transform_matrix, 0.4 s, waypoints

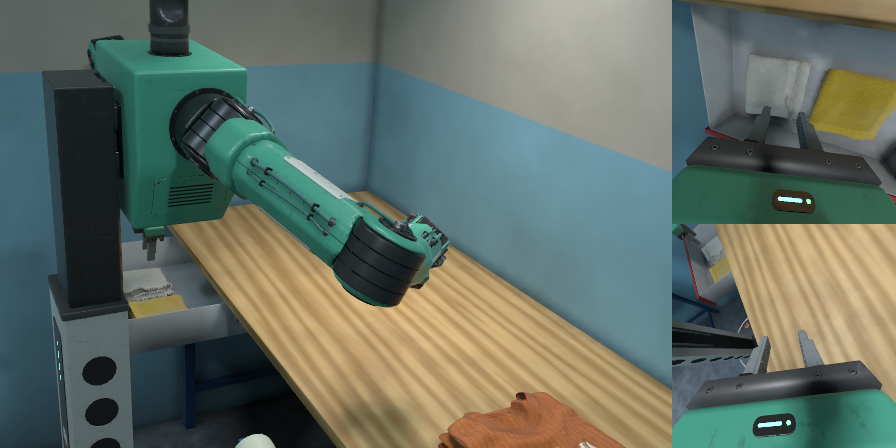R 397 -254 1007, -1 64 -77, 94 -26 -22, 42. L 124 494 817, 0 27 -96, 0 -96 -27, 39. Base. Camera -349 -1418 1696, 45 81 -37, 89 -46 6
right matrix: 0.341 0.940 -0.006 0.397 0.727 -0.260 0.635 -0.254 0.596 -0.221 -0.772 1.007; gripper: 0.042
left matrix: 1.000 -0.003 0.003 0.124 -0.004 -0.962 0.274 0.494 0.002 -0.274 -0.962 0.817; gripper: 0.039
base: 0.000 0.000 0.000

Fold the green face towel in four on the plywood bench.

right matrix: 0.341 0.940 -0.006 0.397 0.726 -0.260 0.636 -0.254 0.597 -0.221 -0.772 1.007
left matrix: 1.000 -0.003 0.003 0.127 -0.003 -0.985 0.172 0.498 0.002 -0.172 -0.985 0.837
